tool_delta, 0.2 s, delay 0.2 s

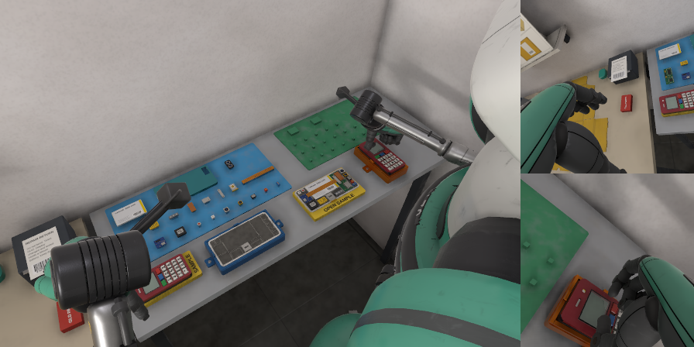R 310 763 761, 0 100 -1, 85 0 53, 14, tips 17 27 106, 17 68 107, 6 43 72, -10 39 63, -21 39 57. L -218 472 213, 0 100 0, 83 0 -56, 96, tips 15 12 123, 21 -106 124, 4 -106 125, -12 -107 122, -28 -104 102. Base. Camera 812, -3 75 66, 100 3 0

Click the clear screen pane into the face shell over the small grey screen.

R472492438500500500526t497481512i497520514m500500502r500500503l500500502 L498501500500500500500 B500500500
